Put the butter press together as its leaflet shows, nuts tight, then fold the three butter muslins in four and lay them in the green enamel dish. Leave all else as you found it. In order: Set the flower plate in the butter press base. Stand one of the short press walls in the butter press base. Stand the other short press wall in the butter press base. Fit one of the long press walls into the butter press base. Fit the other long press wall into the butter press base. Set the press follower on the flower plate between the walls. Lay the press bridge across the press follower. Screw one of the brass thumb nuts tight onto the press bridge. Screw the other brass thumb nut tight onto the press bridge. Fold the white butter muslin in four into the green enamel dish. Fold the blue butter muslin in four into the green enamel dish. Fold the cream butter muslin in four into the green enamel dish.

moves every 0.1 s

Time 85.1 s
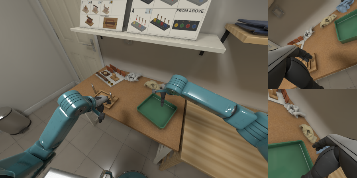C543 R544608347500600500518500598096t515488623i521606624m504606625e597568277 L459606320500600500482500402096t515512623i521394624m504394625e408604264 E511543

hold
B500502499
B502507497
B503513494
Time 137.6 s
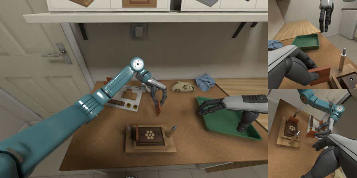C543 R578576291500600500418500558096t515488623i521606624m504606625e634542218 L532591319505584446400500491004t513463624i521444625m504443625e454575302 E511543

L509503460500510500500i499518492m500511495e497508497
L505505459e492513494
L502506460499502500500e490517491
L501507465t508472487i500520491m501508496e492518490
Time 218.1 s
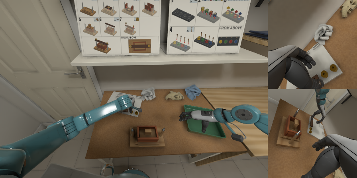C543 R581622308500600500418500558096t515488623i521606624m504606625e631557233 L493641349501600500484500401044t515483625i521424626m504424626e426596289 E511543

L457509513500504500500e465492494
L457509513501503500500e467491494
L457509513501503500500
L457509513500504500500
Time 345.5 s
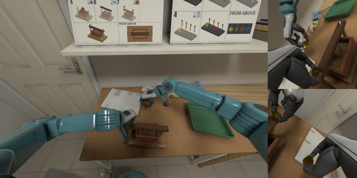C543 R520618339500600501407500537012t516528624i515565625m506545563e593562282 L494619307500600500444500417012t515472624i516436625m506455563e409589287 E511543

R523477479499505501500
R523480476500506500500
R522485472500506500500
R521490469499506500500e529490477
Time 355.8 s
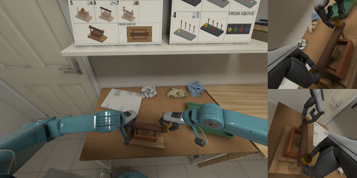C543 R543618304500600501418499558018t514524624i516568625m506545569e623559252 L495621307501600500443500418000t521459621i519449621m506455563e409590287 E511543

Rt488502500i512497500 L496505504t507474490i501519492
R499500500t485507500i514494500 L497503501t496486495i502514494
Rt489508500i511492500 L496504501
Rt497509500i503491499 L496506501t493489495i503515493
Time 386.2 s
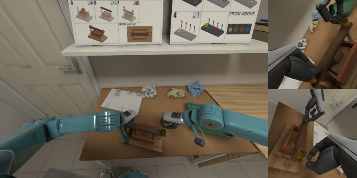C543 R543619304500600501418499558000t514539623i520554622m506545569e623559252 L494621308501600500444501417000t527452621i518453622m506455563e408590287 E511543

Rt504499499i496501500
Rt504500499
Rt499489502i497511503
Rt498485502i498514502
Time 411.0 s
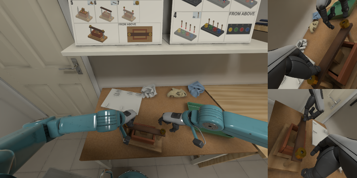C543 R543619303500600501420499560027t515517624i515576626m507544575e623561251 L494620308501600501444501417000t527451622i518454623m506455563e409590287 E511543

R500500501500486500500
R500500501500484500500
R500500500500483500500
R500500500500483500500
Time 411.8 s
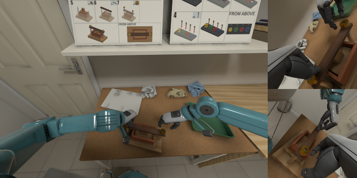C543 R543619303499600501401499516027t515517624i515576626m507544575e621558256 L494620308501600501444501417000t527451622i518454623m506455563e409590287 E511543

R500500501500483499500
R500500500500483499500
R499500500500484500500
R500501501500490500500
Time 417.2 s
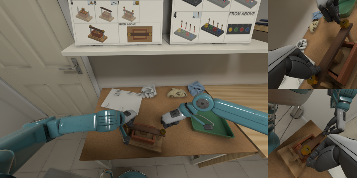C543 R543619303500600501400500498000t513542624i517549625m507545563e619559260 L494620308501600501444501417000t527451622i518454623m506455563e409590287 E511543

R500500500500503500500
R500500501500503500500
R500500501500504500500
R500500501500504500500
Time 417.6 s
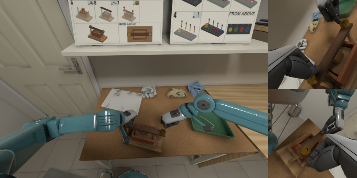C543 R543619304500600501400500503000t513542624i517549625m507545563e619559259 L494620308501600501444501417000t527451622i518454623m506455563e409590287 E511543

R500501500500504500500
R500501500500504500500
R500500500500504500500
R500500501500504500500
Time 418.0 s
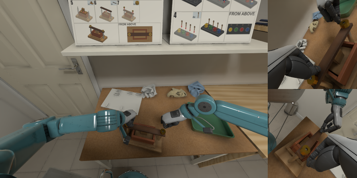C543 R543619303500600501400500509000t513542624i517549625m507545563e620559258 L494620308501600501444501417000t527451622i518454623m506455563e409590287 E511543

R500500501500504500500
R500500500500504500500
R500500500500504500500
R500500500500504500500
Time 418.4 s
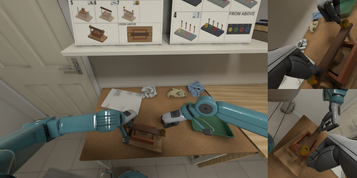C543 R543619303500600501401500515000t513542624i517549625m507545563e621559257 L494620308501600501444501417000t527451622i518454623m506455563e409590287 E511543

R500500501500504500500
R500501501500504500500
R500501500500504500500
R500500500499504500500
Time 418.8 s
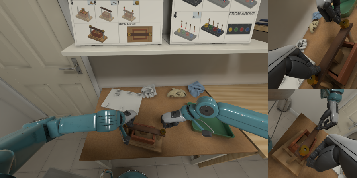C543 R543619303500600501402500521000t513542624i517549625m507545563e621559256 L494620308501600501444501417000t527451622i518454623m506455563e409590287 E511543

R500500501500504500500
R500500501500503500500
R500500500500503500500
R500500500500504500500
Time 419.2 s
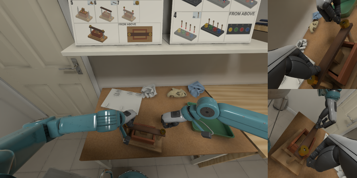C543 R543619304500600501403500526000t513542624i517549625m507545563e622559255 L494620308501600501444501417000t527451622i518454623m506455563e409590287 E511543

R500500500500504501500
R500501500500503500500
hold
R500500501
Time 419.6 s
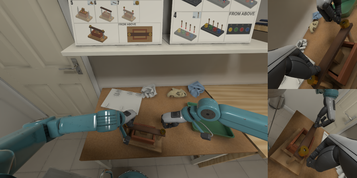C543 R543619303500600501405500530000t513542624i517549625m507545563e622559255 L494620308501600501444501417000t527451622i518454623m506455563e409590287 E511543

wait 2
Rt505523489i505476488m500500501
Rt503505497i501495497m500499505
Rt502483501i498518501m500498508
Rt502476501i498524501m500500506
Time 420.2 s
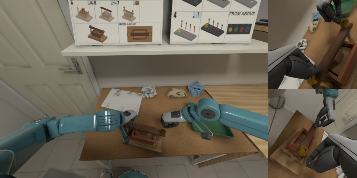C543 R543619304500600501405500530000t514539623i517552625m507544568e622559255 L494620308501600501444501417000t527451622i518454623m506455563e409590287 E511543

Ri499520501m500500504
Ri499514500
Ri500506499m499500502
Rm499500503
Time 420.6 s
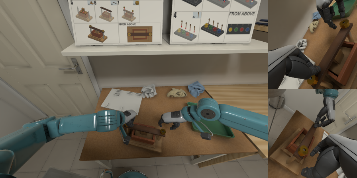C543 R543619304500600501405500530026t515518625i515575626m507544572e622559255 L494620308501600501444501417000t527451622i518454623m506455563e409590287 E511543

hold
Rm500500502
hold
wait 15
R500500500500503501500
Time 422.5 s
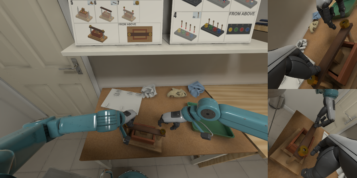C543 R543619304500600501405500530028t515517625i515576625m506544574e622559255 L494620308501600501444501417000t527451622i518454623m506455563e409590287 E511543

R500500500500506501500
R500500501500507500500
R500500501500507500500
R500500500500507500500
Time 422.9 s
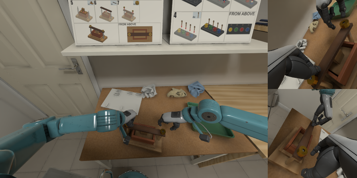C543 R543619304499600501408499539028t515517625i515576625m506544574e623559254 L495620308501600501444501417000t527451622i518454623m506455563e409590287 E511543

R500500500500507500500
R499501501500507500500
R500501501500506500500
R500500500500506500500
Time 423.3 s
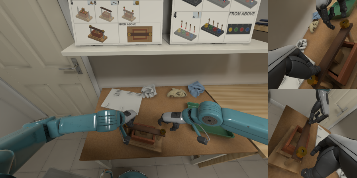C543 R543619304500600501412499548028t515517625i515576625m506544574e623560253 L494620308501600501444501417000t527451622i518454623m506455563e409590287 E511543

R500500500500507500500
R500500500500507500500
R501500501500506500500
R500500501500504500500
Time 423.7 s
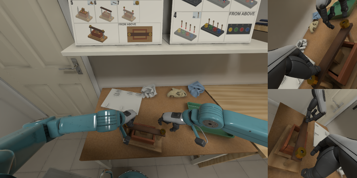C543 R543619304500600501417499556028t515517625i515576625m506544574e623561252 L494620308501600501444501417000t527451622i518454623m506455563e409590287 E511543

hold
hold
R500501500
Rt500504500i500498501
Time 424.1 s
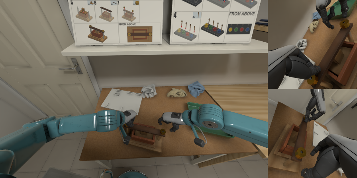C543 R543619304500600501418499558027t515517625i515576625m506544574e623561251 L494620308501600501444501417000t527451622i518454623m506455563e409590287 E511543

Rt500506500i500496501
Ri500495500
Rt500505500i500493500
Rt500505500i500493500
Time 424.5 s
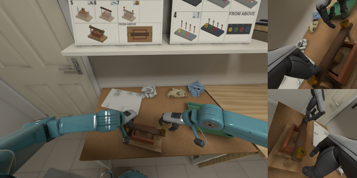C543 R543619304500600501418499557018t515524625i515570626m506544574e623561251 L494620308501600501444501417000t527451622i518454623m506455563e409590287 E511543

Rt500505500i500494500
Rt500505500i500493500
Rt500505500i500493500
Rt500505500i500493500
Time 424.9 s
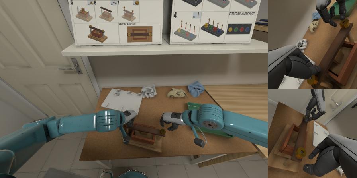C543 R543619304500600501418499557008t515530625i516562626m506544574e623561251 L494620308501600501444501417000t527451622i518454623m506455563e409590287 E511543

Rt500505500i501493500
Rt500505500i501493500
Rt500506500i501493500
Rt500506500i501494499
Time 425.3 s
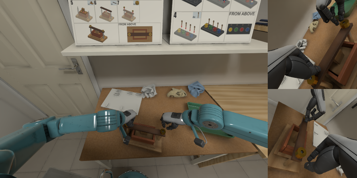C543 R543619304500600501418499557000t515536625i516554626m506544574e623561251 L494620308501600501444501417000t527451622i518454623m506455563e409590287 E511543

Rt500506500
Rt500506499
Ri500498500
Rt500506498i500498499m500500499
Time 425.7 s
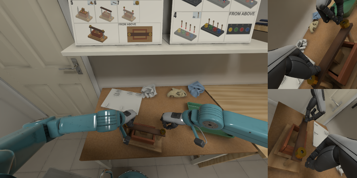C543 R543619304500600501418499557000t515539625i517551626m506544574e623561251 L494620308501600501444501417000t527451622i518454623m506455563e409590287 E511543

Rt502521491i503481491m500500498
Rt504531485i506470484m500500497
Rm500500497
Rm500500497
Rm500500497
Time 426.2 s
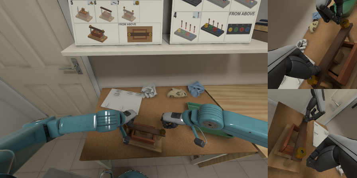C543 R543619304500600501418499557000t513542624i517549625m506544571e623561251 L494620308501600501444501417000t527451622i518454623m506455563e409590287 E511543

Rm500500497
Rm500500497
Rm500500497
Rm500500497
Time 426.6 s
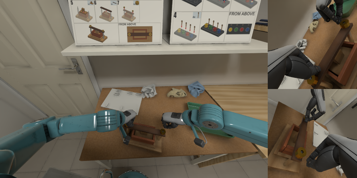C543 R543619304500600501418499557000t513542624i517549625m506544567e623561251 L494620308501600501444501417000t527451622i518454623m506455563e409590287 E511543

Rm500500497
Rm500500497
Rm500501498
hold
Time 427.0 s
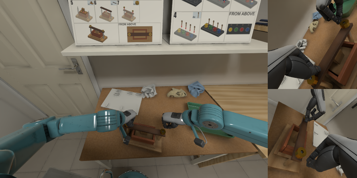C543 R543619304500600501418499557000t513542624i517549625m506545563e623561251 L494620308501600501444501417000t527451622i518454623m506455563e409590287 E511543

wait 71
R500500501500501500500
R500500501500502500500
R500500500499503500500
R500500500499504500500
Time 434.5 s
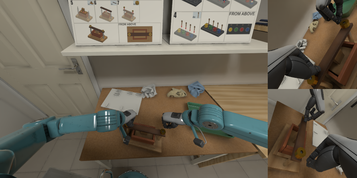C543 R543619304500600501420499560000t513542624i517549625m506545563e623561251 L494620308501600501444501417000t527451622i518454623m506455563e409590287 E511543

R500500500500504500500
R500500500500504500500
R500501500500504500500
R500501501500504500500
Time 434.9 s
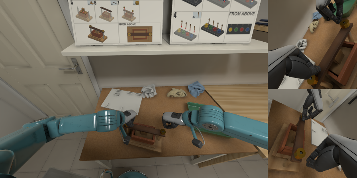C543 R543619304500600501424499564000t513542624i517549625m506545563e623562251 L494620308501600501444501417000t527451622i518454623m506455563e409590287 E511543

R500500501500504500500
R500500500500504500500
R500500500500504500500
R500500501500504500500
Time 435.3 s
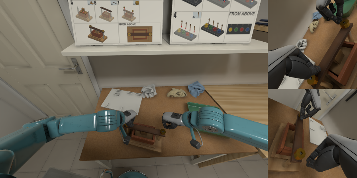C543 R543619304500600501428499569000t513542624i517549625m506545563e623563250 L494620308501600501444501417000t527451622i518454623m506455563e409590287 E511543

R500500501500504500500
R500500500500504500500
R500501500500504500500
R500501500500504500500
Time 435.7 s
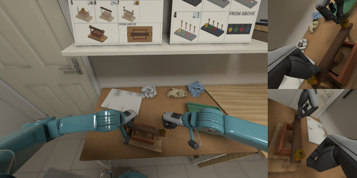C543 R543619304499600501432499573000t513542624i517549625m506545563e623564250 L494620308501600501444501417000t527451622i518454623m506455563e409590287 E511543

R500500501500504500500
R500500501500504500500
R500500500500504500500
R500500500500503500500
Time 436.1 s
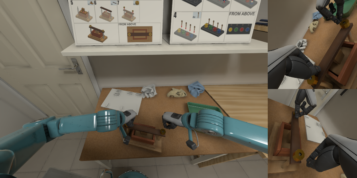C543 R543619304499600501436499577000t513542624i517549625m506545563e623565250 L494620308501600500444501417000t527451622i518454623m506455563e409590287 E511543

R500500500500503500500
R500501500500504500500
R500501500500504500500
R500500501500504500500
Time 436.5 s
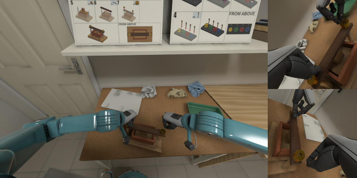C543 R543619304499600501441499580000t513542624i517549625m506545563e622566250 L494620308501600501444501417000t527451622i518454623m506455563e409590287 E511543

R500500501500504500500
R500500501500504500500
R499500500500504500500
R499500500500503500500
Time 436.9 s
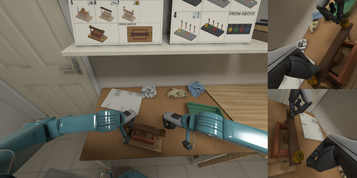C543 R543619304499600501446499584000t513542624i517549625m506545563e622567250 L494620308501600501444501417000t527451622i518454623m506455563e409590287 E511543

hold
hold
Rt506528486i506473485
Rt505516493i503485493m500500502
Rt503494499i499509501m500499507
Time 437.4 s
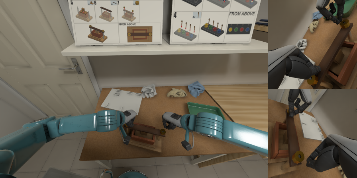C543 R543619304499600501446499584000t513542624i517550625m506545564e622567250 L494620308501600501444501417000t527451622i518454623m506455563e409590287 E511543

Rt502478501i498525501m500500508
Rt501476502i498523501m500500506
Rt500482501i499519500m500501503
Rm500500502
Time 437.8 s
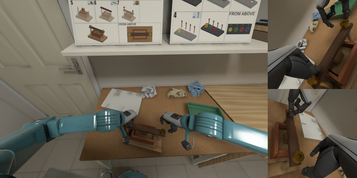C543 R543619304499600501446499584025t515519625i515574626m506545572e622567250 L494620308501600501444501417000t527451622i518454623m506455563e409590287 E511543

Rm500500502
hold
Rm500499501
Rm500499501
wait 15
R500500500500493500500
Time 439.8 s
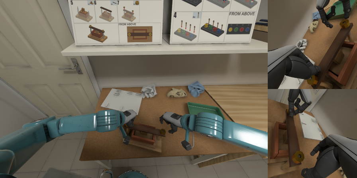C543 R543619304499600501446499584027t515518624i515576626m506544574e622567250 L494620308501600501444501417000t527451622i518454623m506455563e409590287 E511543

R500501500500486500500
R501501501500484499500
R500500501499483500500
R500500500499483500500
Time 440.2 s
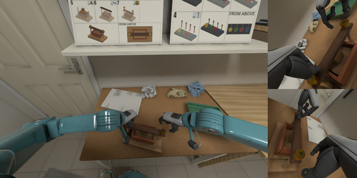C543 R543619304500600500429500570027t515518624i515576626m506544574e623563250 L494620308501600501444501417000t527451622i518454623m506455563e409590287 E511543

R500500500500484500500
R500500501500484500500
R500500501500483500500
R500500501500483500500
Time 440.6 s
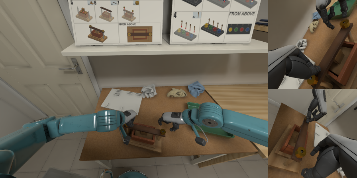C543 R543619304500600500414500551027t515518624i515576626m506544574e623561252 L494620308501600501444501417000t527451622i518454623m506455563e409590287 E511543

R500500500500483500500
R500500500500483500500
R499500500500485500500
R500500501500490500500
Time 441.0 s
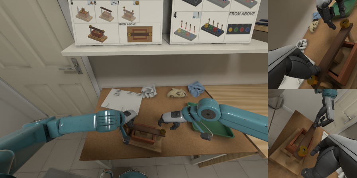C543 R543619303499600500404499529027t515518624i515576626m506544574e622560255 L494620308501600501444501417000t527451622i518454623m506455563e409590287 E511543

hold
hold
hold
L500501500
